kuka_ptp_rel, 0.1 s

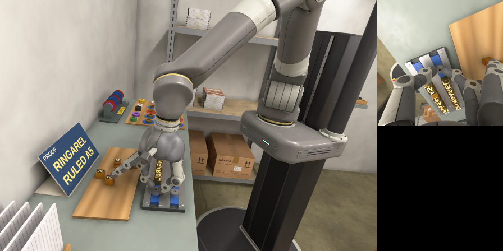R joints -45 32 -34 111 7 49 33, 554 134 51, 5 -5 -100, 71 -71 7, 11, tips 0 -19 175, 30 113 167, 0 16 177, -30 105 171. Torso joints 684. Base. Camera 726 636 463, -40 -83 -39, -91 38 13

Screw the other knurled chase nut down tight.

PTP_REL {A1 -2.17, A2 1.85, A3 -3.18, A4 -1.16, A5 1.77, A6 2.67, A7 10.23}
GRIP(0.0)
